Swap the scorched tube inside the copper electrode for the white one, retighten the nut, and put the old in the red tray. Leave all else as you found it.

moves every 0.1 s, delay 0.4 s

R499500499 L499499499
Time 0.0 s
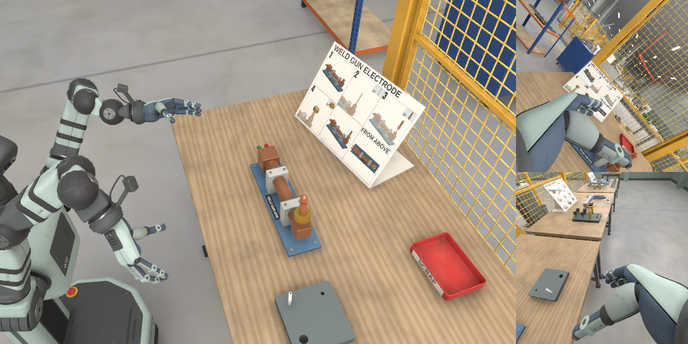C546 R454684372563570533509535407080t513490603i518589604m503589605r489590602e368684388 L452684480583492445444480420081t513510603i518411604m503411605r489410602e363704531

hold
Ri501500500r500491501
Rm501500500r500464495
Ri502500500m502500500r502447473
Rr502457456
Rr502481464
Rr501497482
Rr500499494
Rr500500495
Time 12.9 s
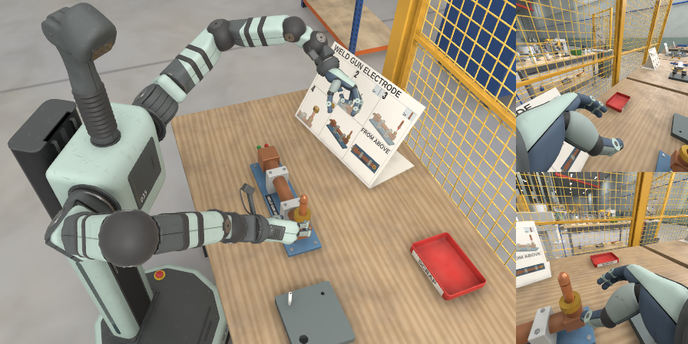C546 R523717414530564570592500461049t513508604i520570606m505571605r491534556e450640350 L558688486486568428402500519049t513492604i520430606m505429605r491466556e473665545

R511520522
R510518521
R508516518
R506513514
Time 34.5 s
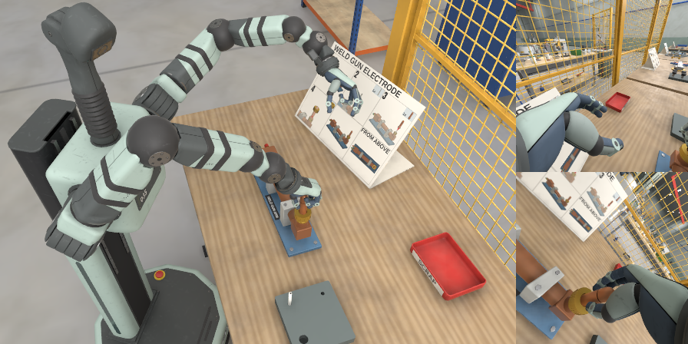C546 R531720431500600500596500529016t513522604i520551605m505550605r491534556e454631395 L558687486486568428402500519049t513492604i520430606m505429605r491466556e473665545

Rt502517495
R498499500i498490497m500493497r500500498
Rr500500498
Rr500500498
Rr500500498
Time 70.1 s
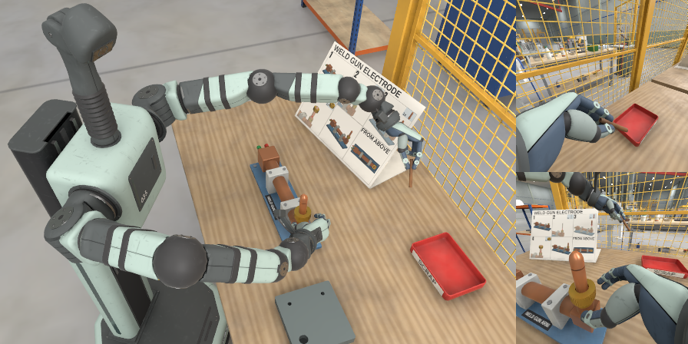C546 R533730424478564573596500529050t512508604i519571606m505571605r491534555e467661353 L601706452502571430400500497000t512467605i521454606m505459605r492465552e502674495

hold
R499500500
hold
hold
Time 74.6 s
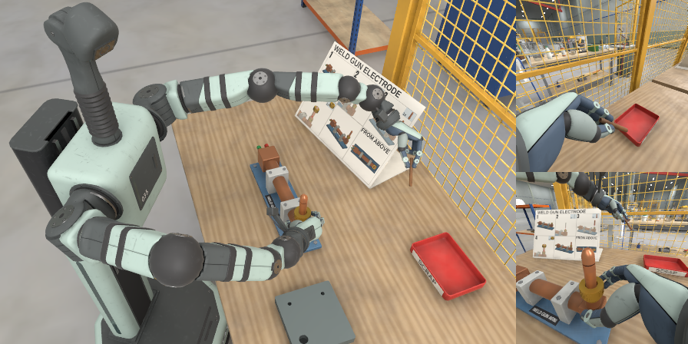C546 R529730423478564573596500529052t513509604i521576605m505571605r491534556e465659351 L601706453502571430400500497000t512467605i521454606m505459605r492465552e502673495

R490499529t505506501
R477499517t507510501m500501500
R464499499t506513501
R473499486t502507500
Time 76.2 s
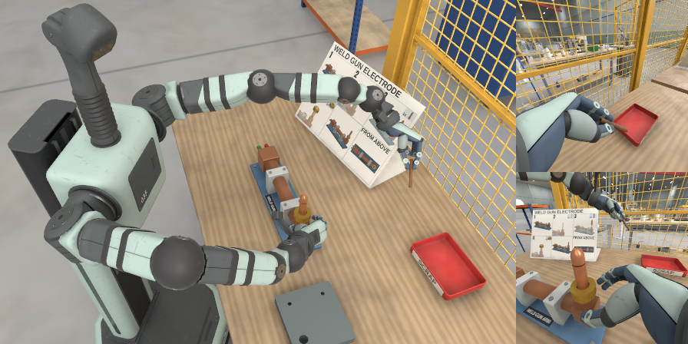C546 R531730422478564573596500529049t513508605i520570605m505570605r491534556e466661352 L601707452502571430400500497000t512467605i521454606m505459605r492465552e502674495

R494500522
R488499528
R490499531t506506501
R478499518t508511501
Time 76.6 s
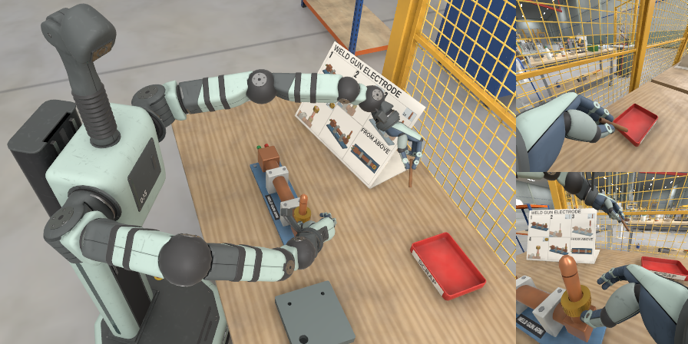C546 R538730425478564573596500529050t512508605i520570605m505571605r491534556e469663355 L601706452502571430400500497000t512467605i521454606m505459605r492465552e502674495

R465499499t506514500
R472499486
R490499483t499501500
R500500476t498497500m500494500
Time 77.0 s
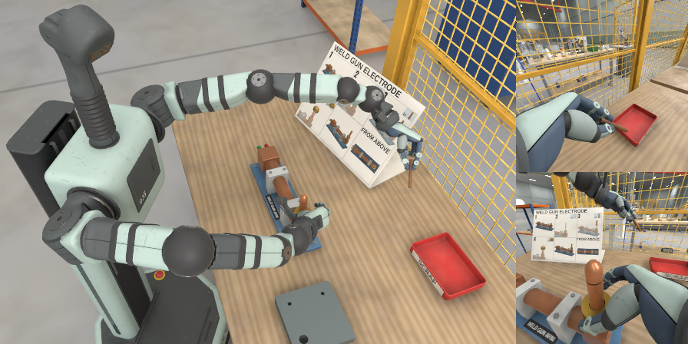C546 R533730434477564573596500530058t511500604i520570605m505571605r491534555e470662360 L600706452502571430400500497000t512467605i521454606m505459605r492465552e502674495

R502500472i499496500m500491499
R519500483t499498500i499492500m500489499
R534500500i499489500m500491499 L495499496500500500500
R522500516i500496500m500499500
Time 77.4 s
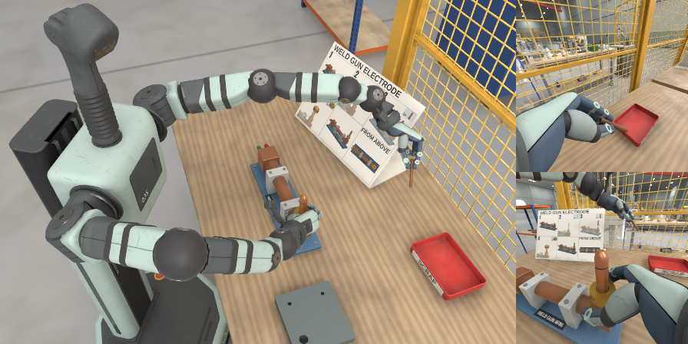C546 R528730429478564573596500530053t514511604i521575605m505578606r491534556e467659355 L601706453502571430400500497000t512467605i521454606m505459605r492465552e502674495

R499500523i500500501m500503500 L498501503
R490498528i500502500
R490499531t505505501
R477500518t507510501m500501501
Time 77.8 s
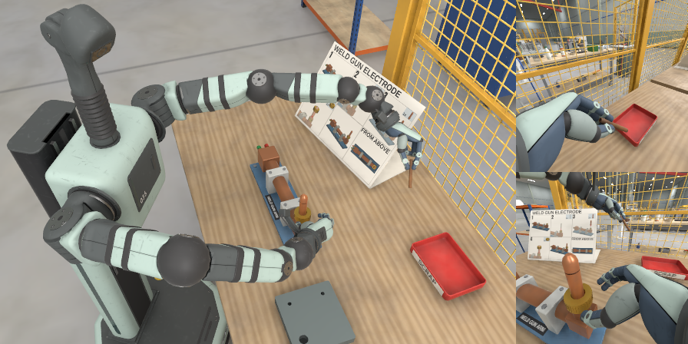C546 R537730425478564573596500529047t513508604i520569605m505567605r491534556e468663355 L600706452502571430400500497000t512467605i521454606m505459605r492465552e502674495

R465500499t506512501
R473499487t503508500
R490499483t500501500
R500499476t498498500m500494499
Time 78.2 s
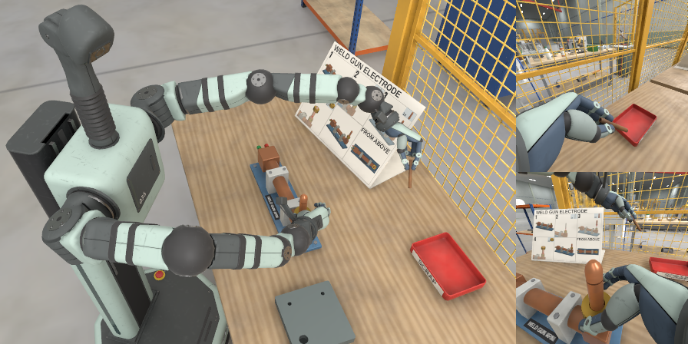C546 R533730434477564573595500530057t510501604i520570605m505570605r491534555e470662360 L600706452502571430400500497000t512467605i521454606m505459605r492465552e502674495

R502499471m500492499
R518500483i499492501m500490499
R533500500i499490501m500492499
R522500516i500496500m500499500
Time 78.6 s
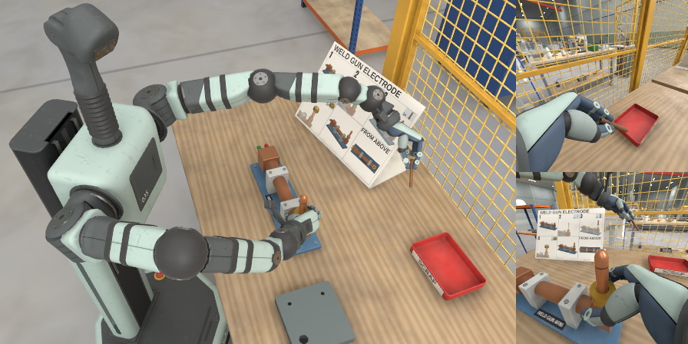C546 R528730429478564573596500530053t514510605i521575605m506577606r491534556e467659355 L601707453502571429400500497000t512467605i521454606m505459605r492465552e502674495

R499500523i500501500m500502500
R490499528
R490499530t505506501m500502500
R477499517t507511501e497495497
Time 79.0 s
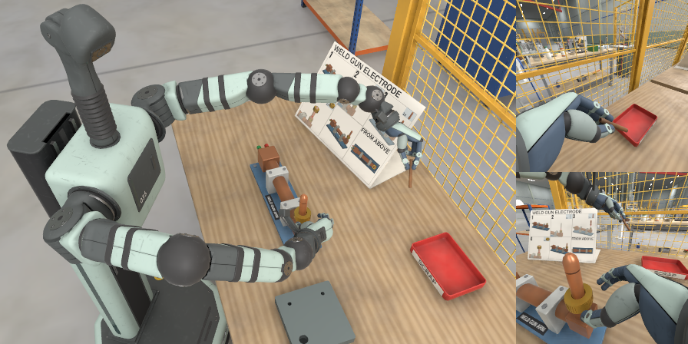C546 R537730425478564573596500529047t513508605i520569606m505568605r491534556e468663355 L600706452502571430400500497000t512467605i521454606m505459605r492465552e502674495

R464499498t506514501
R472499486
R491499483t500501500
R500500476t498497500m500494500
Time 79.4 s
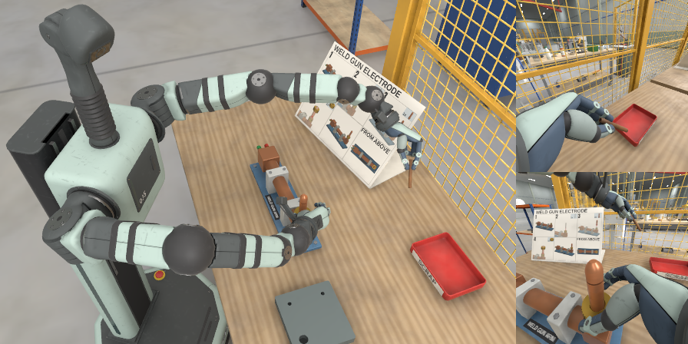C546 R533730434477564573595500530057t510500604i520571606m505570605r491534555e470662360 L600706452502571429400500497000t512467605i521454606m505459605r492465552e502674495

R502500472i499496500m499491500
R518500483i499492500m499489499
R533500500i499490500m500491499
R522499515i500496500m500499500
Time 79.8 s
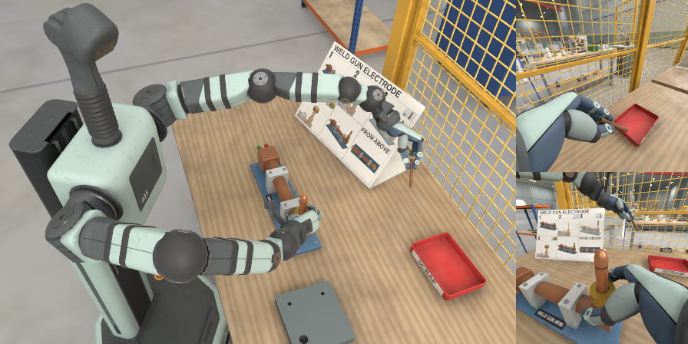C546 R528730429478564573596500530053t514511605i521575605m506578606r491534556e467659354 L601706453502571429400500497000t512467605i521454606m505459605r492465552e502673495

R499500523i500501500m500503500
R490499528
R490499530t506506500
R477499516t507512501
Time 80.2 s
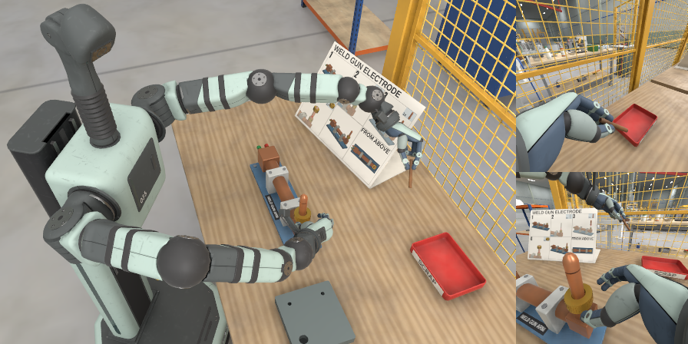C546 R537731425478564573596500529047t513508605i520569605m505567605r491534556e468663354 L601706452502571430400500497000t512467605i521454606m505459605r492465552e502674495

R464499498t506513500
R472500486t503509500
R492499483t499501500
R508499478t498497500m500493500
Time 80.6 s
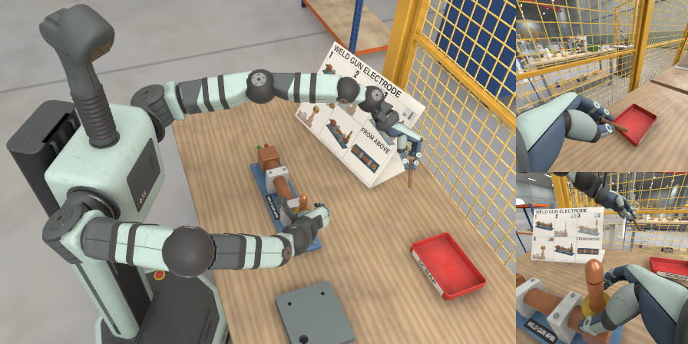C546 R533730434477564573595500530057t511501604i520570605m505570605r491534555e470663359 L600706452502571429400500497000t512467605i521454606m505459605r492465552e502674495

R513499474i499496500m500491499
R509500479i499495500m500492499
Rm500498500
Ri500499500m500501500
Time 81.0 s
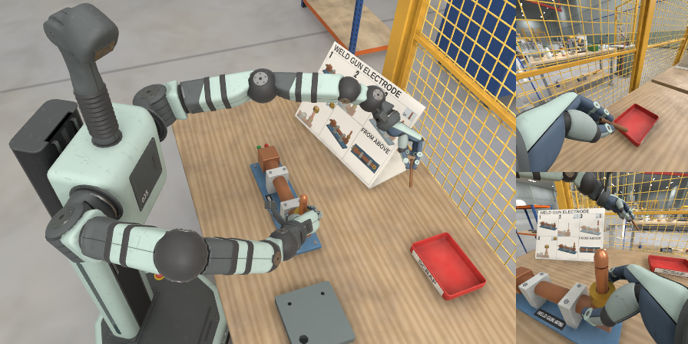C546 R528730429477564573596500530052t514511604i521574605m505577605r491534556e467659354 L601707453502571429400500497000t512467605i521454606m505459605r492465552e502673495

Ri500501500
hold
hold
R514500504
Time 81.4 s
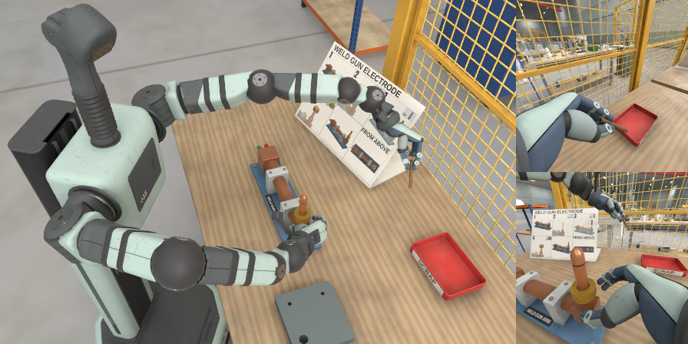C546 R531731422478564573596500529048t513508604i520570605m505569605r491534556e466661352 L601707452502571430400500497000t512467605i521454606m505459605r492465552e502674495

R525500509
R513500516
R494499521
R488499527
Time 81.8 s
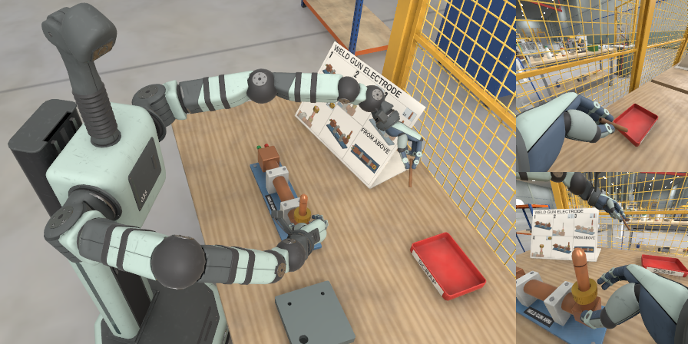C546 R532730423478564573596500529050t513508604i520571605m505570605r491534556e466661352 L601706453502571429400500497000t512467605i521454606m505459605r492465552e502674495

R489500532t506505501
R477500520t508509501
R465500502t508512501
R476500488501497500500
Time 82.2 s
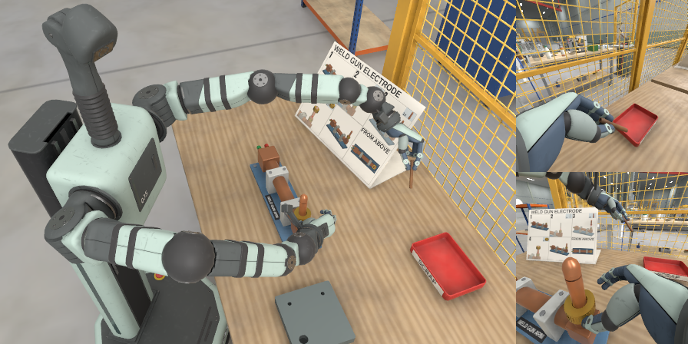C546 R536730428477564573596500529055t507503604i520571605m505570605r491534556e469663357 L601707451502571430400500497000t512467605i521454606m505459605r492465552e502674495

R496500487501492501500t500501500
R510500492500490500500t498498500m500497500
R511500497500490500500i500499500m499495500
R507500501500493500500
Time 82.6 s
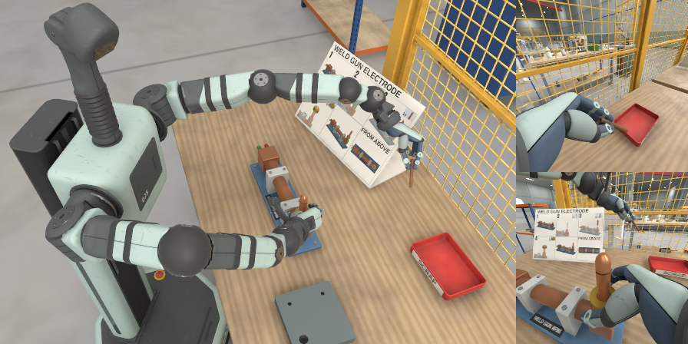C546 R528731432478564573596500529049t514509605i520571605m505572605r491535555e468659357 L602707453502571429400499497000t512467605i521454606m505459605r492465552e502674495

Rm500499500
Rm500501500
hold
hold
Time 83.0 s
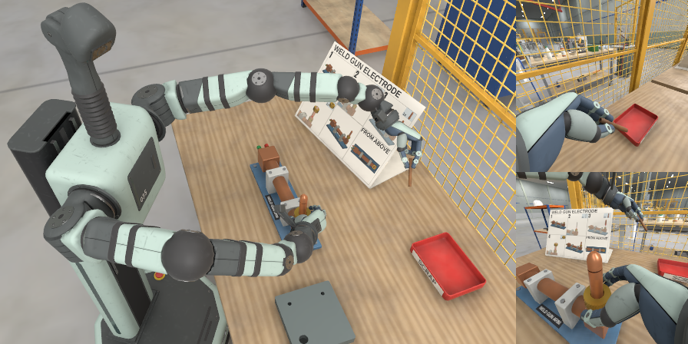C546 R531731430468564570591500542049t513509605i520571605m505570605r491534556e470664357 L601706453502571429400500497000t512467605i521454606m505459605r492465552e502674495

hold
R499499498t500503500i500496500m500496500
R498499497500501500500t500507500i500493500m500493500
Rt500510500i500490500m500490500
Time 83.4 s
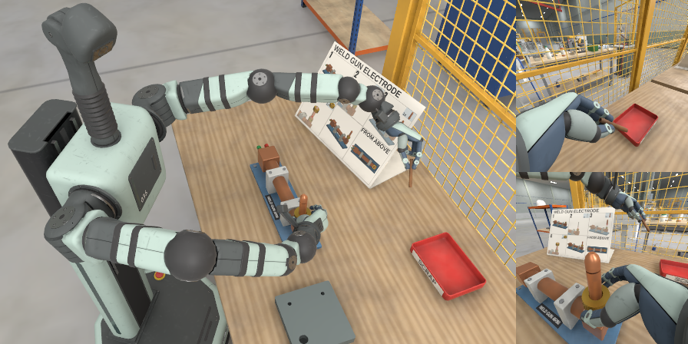C546 R531731430467564569590500543049t513508605i520571605m505571605r491534556e470665358 L601706452502571429400500497000t512467605i521454606m505459605r492465552e502674495

R498499499500501500500t500503500i500498500m500499500
R497500499500508500500t501518497i499493499m500493498r500500498
R496500499500516500500t503535488i498484496m500485494
R496499499500519500500t505544481i498478494m499479492r500500497
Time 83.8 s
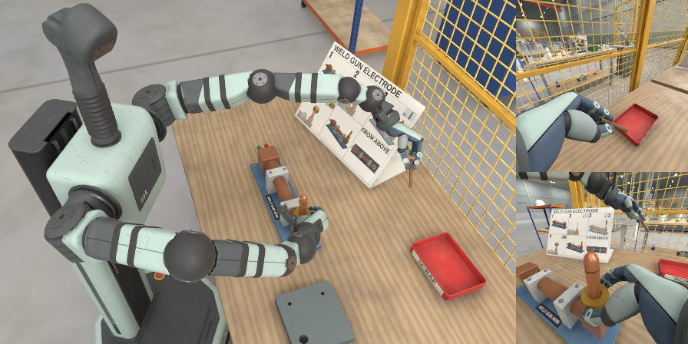C546 R531731429468564570591500542041t513512605i520566605m505566605r491534556e470664357 L601707452502571429400500497000t512467605i521454606m505459605r492465552e502674495

R497500499499520500500
R497500498499521499500t507543480i497474492m499474490r500500498
R497500498500521499500r500500498
R497500498500521500500t507541481i497475492m500475490r500500498
